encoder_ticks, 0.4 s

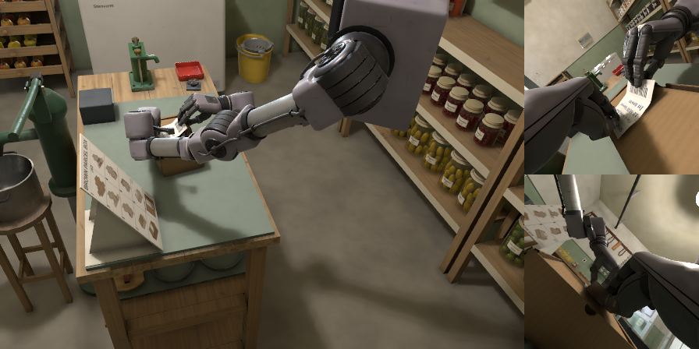R joints 10 4 56 -62 53 45, 575 -126 913, 68 49 -55, 28 51 81, 0, tips 16 37 123, 20 48 124, 5 45 124, -12 43 56, -28 40 51. L joints 42 -9 24 -121 50 85, 633 -62 896, 14 -31 -94, -38 86 -35, 0, tips 14 -45 121, 21 -51 125, 5 -49 124, -11 -51 122, -29 -52 110. Torso joints 549. Base. Camera -22 905 1726, 22 -72 -66, -94 -34 6
2166,2093,2680,1342,2652,2559,0,16,37,123,20,48,124,5,45,124,-12,43,56,-28,40,51,2530,1946,2317,669,2620,3018,0,14,-45,121,21,-51,125,5,-49,124,-11,-51,122,-29,-52,110,549,0,0,2048

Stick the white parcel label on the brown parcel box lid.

2164,2093,2683,1341,2651,2562,0,18,57,115,20,38,119,5,35,117,-12,43,56,-27,40,51,2480,1928,2387,630,2623,3052,0,18,-65,112,20,-37,119,5,-43,122,-11,-51,122,-29,-52,110,549,0,0,2048
